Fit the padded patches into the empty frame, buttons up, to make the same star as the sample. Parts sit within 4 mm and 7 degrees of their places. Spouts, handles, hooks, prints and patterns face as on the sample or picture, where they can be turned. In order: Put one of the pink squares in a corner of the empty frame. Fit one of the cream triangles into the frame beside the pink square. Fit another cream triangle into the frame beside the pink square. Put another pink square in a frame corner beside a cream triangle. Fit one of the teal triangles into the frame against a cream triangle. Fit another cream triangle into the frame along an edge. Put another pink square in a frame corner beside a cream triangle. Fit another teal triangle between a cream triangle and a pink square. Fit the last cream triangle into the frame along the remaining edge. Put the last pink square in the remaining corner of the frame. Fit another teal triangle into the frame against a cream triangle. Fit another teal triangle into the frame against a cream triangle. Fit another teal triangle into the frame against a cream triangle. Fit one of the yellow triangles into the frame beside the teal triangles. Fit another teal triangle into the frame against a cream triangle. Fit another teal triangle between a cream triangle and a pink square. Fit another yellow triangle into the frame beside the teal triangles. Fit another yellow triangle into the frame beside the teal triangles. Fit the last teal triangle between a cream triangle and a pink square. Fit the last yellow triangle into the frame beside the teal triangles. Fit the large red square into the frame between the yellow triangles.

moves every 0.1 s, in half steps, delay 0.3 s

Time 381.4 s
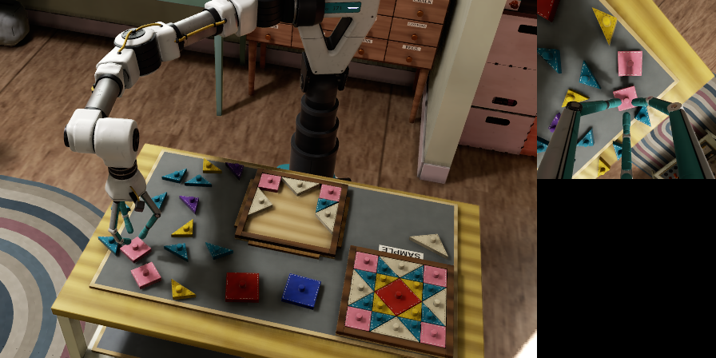C543 R435777493500600500400500500023t500482699i515509699m485509700e434710583

R503532504
R503520504
R503510504
hold
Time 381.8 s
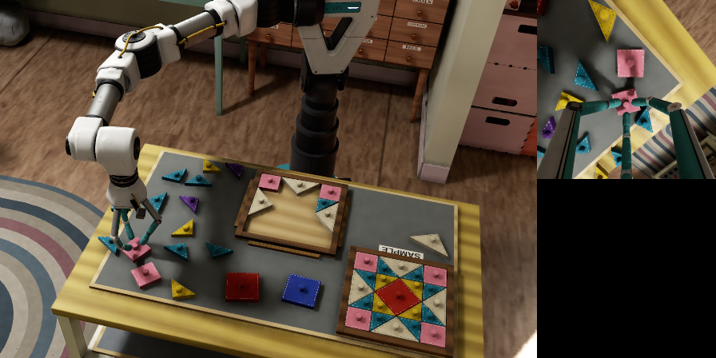C543 R435783493500600500400500499023t500482699i515509699m485509700e434712583

hold
hold
hold
R502498502t500501500i498499500m502498500
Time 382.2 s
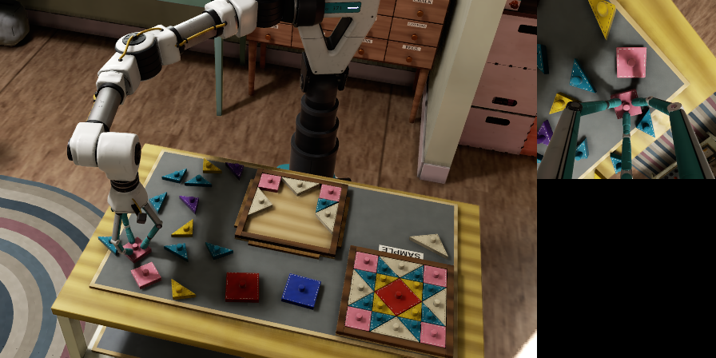C543 R435786494500600500400500499023t500482699i515509699m485509699e434713584

Rt500504500i496498500m504497500
hold
Rt500504500i496498500m504498500
Rt500504500i497498500m504498500
Ri497497500m504498500
Rt500499500i499499500m501499500
Rt500505498i492495497m509495497
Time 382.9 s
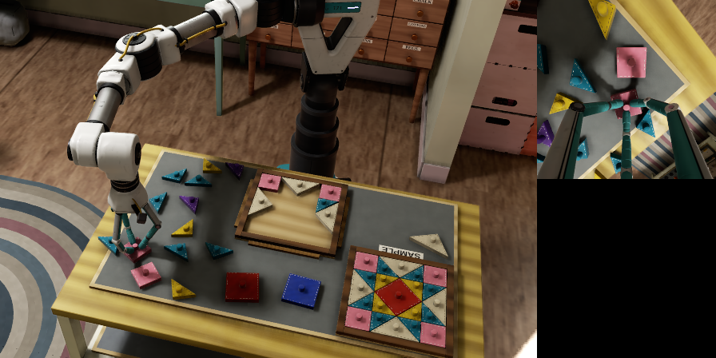C543 R435786493500600500400500499013t500487699i511507699m489506699e434713583

Rt500512495i484491493m516491493
Rt500516494i479488490m521488490
R502496502
R503486504
R504474503
R515456504500494500500
R533444506500490500500
R568440509500484500500
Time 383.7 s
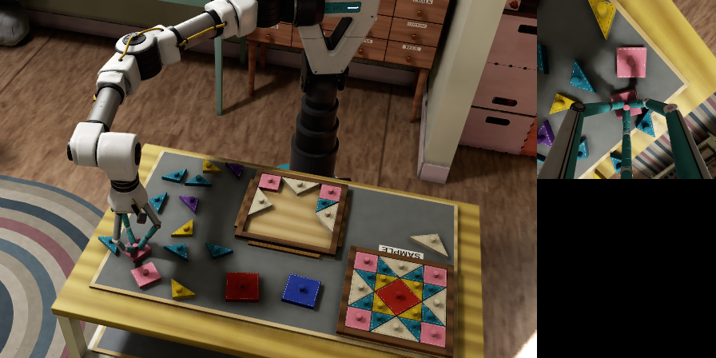C543 R435786493500600500400500499009t500489698i509506699m491505699e434713583

R603446513500484500500
R627458516500482500500
R641472516500482500500
R645486517500482500500
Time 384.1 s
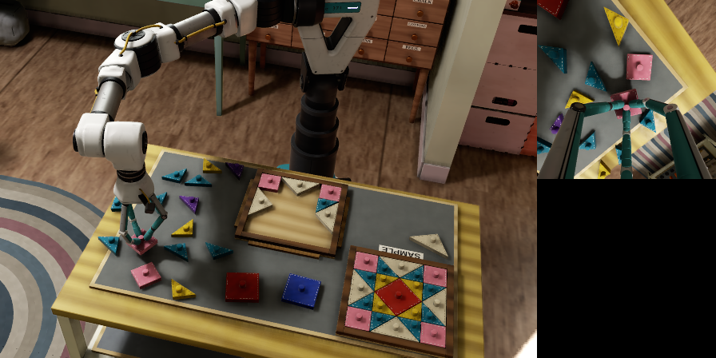C543 R441778494500600500400500494009t500489698i509506699m491505699e434711584

R647492517500482500500e523502473
R647496517500482500500
R647496517500484498500
R648498519502484498500
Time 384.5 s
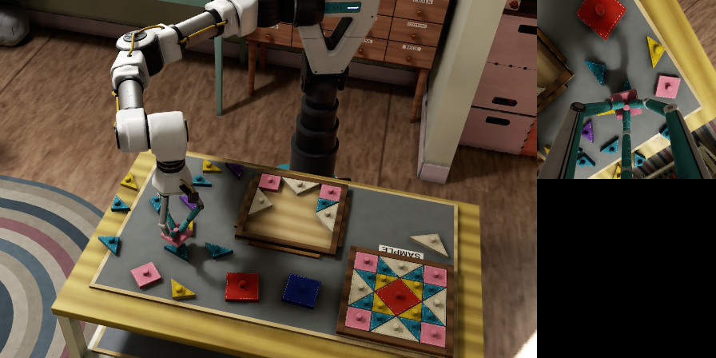C543 R463774496500600500401500484009t500489698i509506699m491505699e435710582

R648498519502484498500
R647498517502482500500
R647496517500482500500
R647496517500482498500
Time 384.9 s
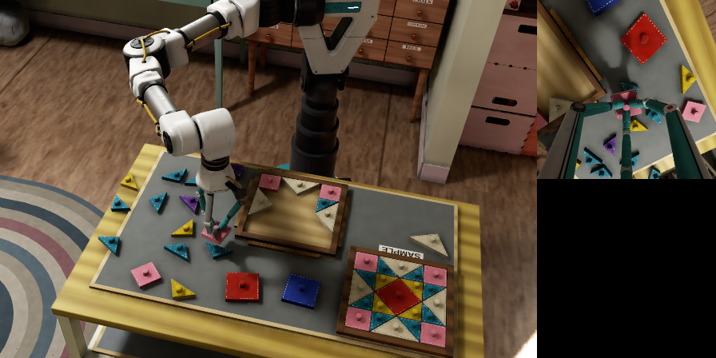C543 R486774499500600500403500475009t500489698i509506699m491505699e440711576

R645496517500482498500
R645498517500482498500
R645502517500482500500
R644508517500482500500
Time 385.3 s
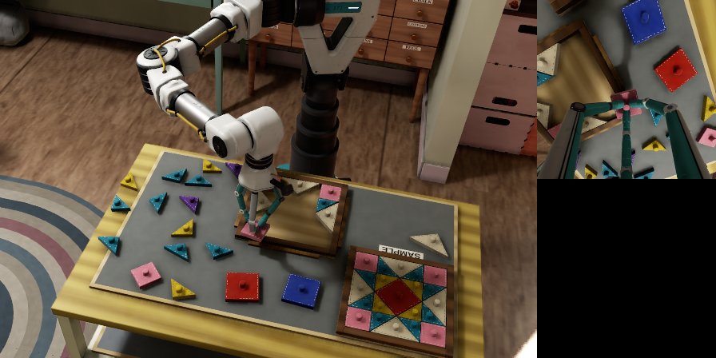C543 R509774501500600500406500466009t500489698i509506699m491505699e449712568

R635514516500484500500
R607520514500484498500
R576524510500484498500
R541522507
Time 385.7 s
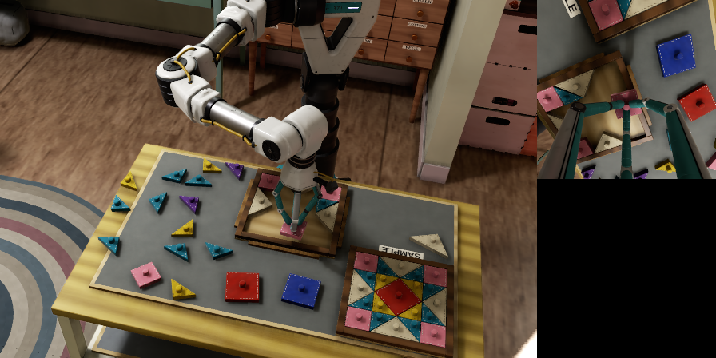C543 R531775503500600500410500456009t500489698i509506699m491505699e461713559

R521518503498492500500
hold
hold
R503500504
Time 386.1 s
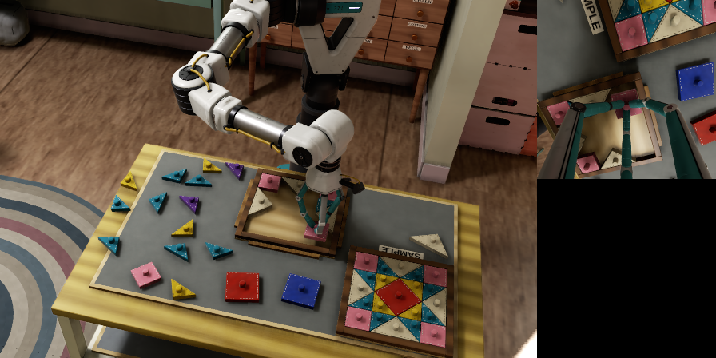C543 R543778505500600501414501450009t500489698i509506699m491505699e470715555

hold
hold
hold
hold
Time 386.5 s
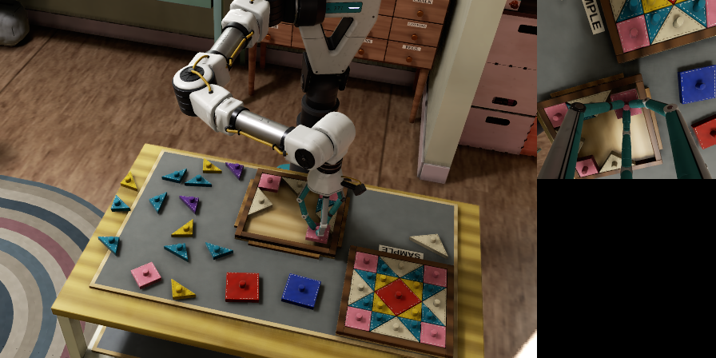C543 R544780505500600500414500449009t500489698i509506699m491505699e470716555

R504500499500498502500
R508506497501496504500
R508510497
R508514499
R504514501
R504514501
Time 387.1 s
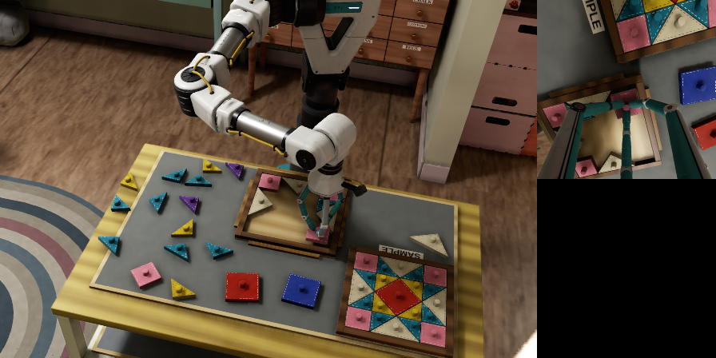C543 R544781504499600500415499448009t500489698i509506699m491505699e471716554

R506512499
R508508497
R508504497
R506502499
